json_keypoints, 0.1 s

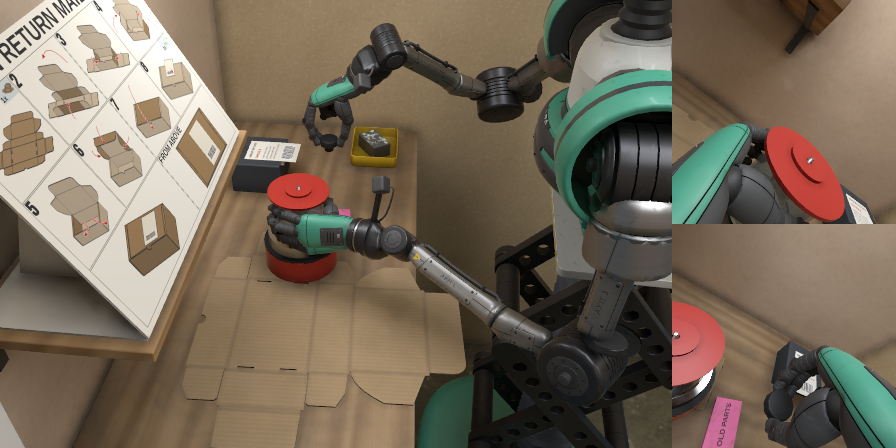R 483 -161 194, 1 1 -100, 100 -9 1, 28, tips 15 24 124, 24 67 126, 6 67 125, -10 43 56, -22 42 51. L 504 -16 133, 57 -79 -22, -81 -58 -3, 86, tips 15 4 125, 21 -98 126, 4 -97 126, -13 -96 122, -28 -95 107. Base. Camera 238 883 839, 17 -76 -62, -98 -22 0
{"right": {"points": [482.4, -162.3, 314.3, 459.2, -159.1, 194.1, 507.1, -163.3, 194.4], "thumb": [15.2, 23.6, 124.3], "index": [24.2, 66.7, 125.7], "middle": [6.2, 66.7, 124.9], "ring": [-10.0, 43.3, 55.7], "little": [-21.9, 42.0, 50.7]}, "left": {"points": [435.6, 79.2, 159.6, 461.2, -46.6, 132.1, 547.4, 15.2, 134.9], "thumb": [14.8, 4.0, 124.5], "index": [20.5, -97.6, 126.1], "middle": [4.0, -96.6, 125.7], "ring": [-12.5, -95.5, 121.9], "little": [-28.0, -95.0, 106.7]}, "base": [0.0, 0.0, 0.000]}

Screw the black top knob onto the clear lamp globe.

{"right": {"points": [482.3, -162.3, 314.3, 466.2, -159.8, 194.3, 499.8, -162.7, 194.4], "thumb": [16.1, 38.6, 121.3], "index": [22.7, 58.0, 123.6], "middle": [6.2, 60.1, 122.4], "ring": [-10.1, 43.6, 55.6], "little": [-21.5, 42.1, 50.6]}, "left": {"points": [435.6, 79.1, 153.1, 467.5, -42.1, 125.9, 541.4, 10.8, 128.3], "thumb": [14.8, -7.9, 125.9], "index": [20.6, -93.3, 127.0], "middle": [4.1, -91.8, 126.0], "ring": [-12.3, -93.3, 122.1]}}
